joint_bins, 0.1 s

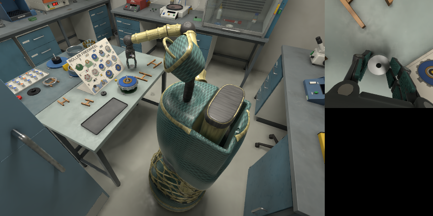R joints 129 47 45 95 -65 -75 79, 783 -344 42, 1 1 -100, 70 71 1, 52. Torso joints 464. Base. Camera -163 536 837, 38 -56 -74, -82 -57 2

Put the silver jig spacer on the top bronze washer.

134 127 129 131 131 124 131 97 127 128 128 128
